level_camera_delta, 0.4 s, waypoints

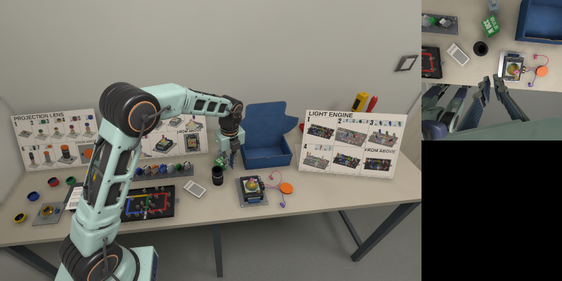R 39 694 601, 1 100 0, 91 -1 42, 12. Base. Camera 896, -4 68 73, 100 5 0

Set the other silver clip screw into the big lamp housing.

R372434540499499501500 B500500500
